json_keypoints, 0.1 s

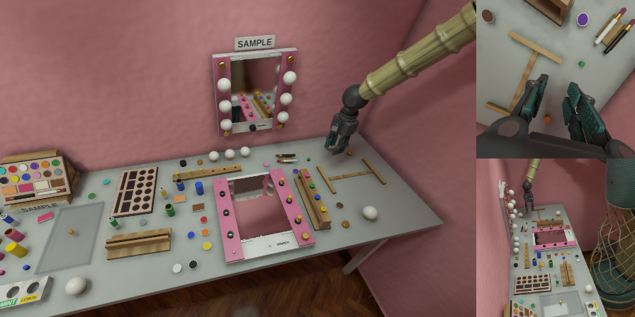R 673 -544 916, 0 1 -100, 100 -7 0, 38. Camera 255 126 1541, 62 -32 -72, -46 -89 0
{"arm": {"points": [673.1, -545.4, 1035.9, 644.1, -542.3, 916.0, 702.0, -546.4, 915.9]}}

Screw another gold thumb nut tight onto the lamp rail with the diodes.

{"arm": {"points": [675.4, -602.2, 1035.2, 646.6, -599.7, 915.2, 704.5, -603.8, 915.3]}}
